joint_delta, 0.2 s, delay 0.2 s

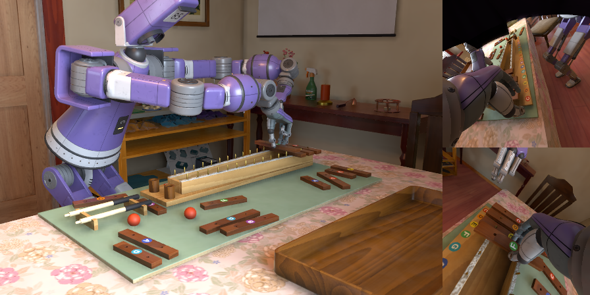R joints 114 -6 -85 65 79 -55 1, 532 233 105, 0 0 -100, 35 94 0, 23, tips 15 27 124, 24 66 126, 6 66 126, -10 42 56. L joints 121 77 -88 73 127 -94 -92, 445 436 151, -2 0 -100, 0 100 0, 34, tips 15 -22 125, 24 -71 126, 6 -71 125, -10 -40 66. Torso joints 331. Base. Camera 1045 -1214 448, -44 87 -23, 89 45 0

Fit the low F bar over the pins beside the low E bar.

R498504498513494501510486t501512497i499495499m500493498r500499500 L500500500500500500500501t500500500i500501500m500500500r500500500 B500500500
